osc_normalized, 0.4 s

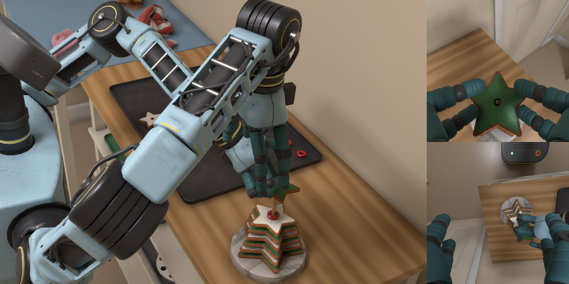R 399 -259 369, 0 0 -100, 0 100 0, 112, tips 19 -66 131, 19 66 131, -19 66 131, -19 -66 131. L 513 -172 208, 63 -40 -67, -54 -84 0, 28, tips 19 24 112, 19 -21 111, -19 -30 114, -19 30 114. Base. Camera 73 -852 912, 31 73 -61, 93 -37 4

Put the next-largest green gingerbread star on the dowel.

[0.000, 0.000, 0.000, 0.000, 0.000, 0.000, -1.00, 0.000, 0.000, 0.000, 0.000, 0.000, 0.000, 0.000, 0.000, 0.000, 0.000, 0.000, 0.000, -0.002, 0.004, -0.256, 0.000, 0.000, 0.000, 0.50, 0.000, 0.000, 0.000, 0.000, 0.000, 0.000, 0.000, 0.000, 0.000, 0.000, 0.000, 0.000, 0.000, 0.000, 0.000]
